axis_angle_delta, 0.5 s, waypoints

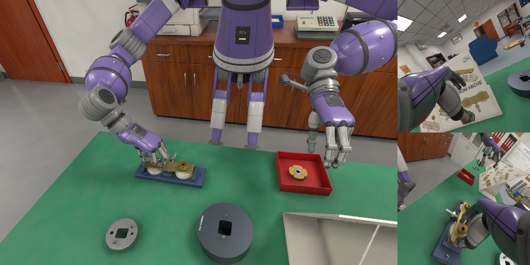R 524 -213 62, 0 -1 -100, 4 100 -1, 34, tips 15 22 124, 24 71 125, 6 71 125, -10 40 66. L 529 217 172, 42 3 -91, -88 -22 -41, 66, tips 15 -6 124, 24 -87 126, 6 -87 125, -10 -40 66. Base. Camera 912 40 534, -74 -20 -65, -22 97 -5

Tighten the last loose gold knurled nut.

right position: 0.0 0.2 0.1; rotation: 0.00 0.02 1.00 32.1; gripper: 3.4; thumb: 0.0 0.0 0.0; middle: 0.0 0.0 0.0; ring: 0.0 0.1 0.0
left position: 0.0 0.0 0.0; rotation: -1.00 0.06 -0.07 0.5; gripper: 6.6; thumb: 0.0 0.0 0.0; index: 0.0 0.0 0.0; middle: 0.0 0.1 0.0; ring: 0.0 0.0 0.0
base: 0.0 0.0 0.0
